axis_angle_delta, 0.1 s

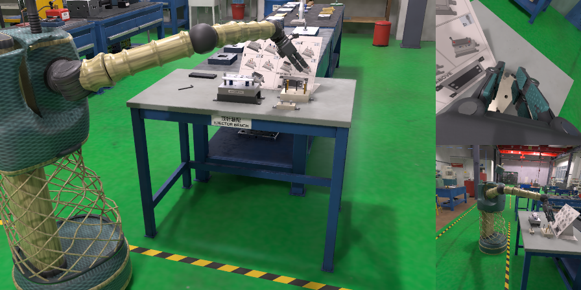R 1069 -562 167, 51 -37 -77, -58 -81 1, 26. Base. Camera -621 -1765 706, 62 66 -42, 72 -69 -3

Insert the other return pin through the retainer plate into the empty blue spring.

position: 2.5 -2.4 -2.9; rotation: -0.54 -0.84 0.10 0.6
base: 0.0 0.0 0.0
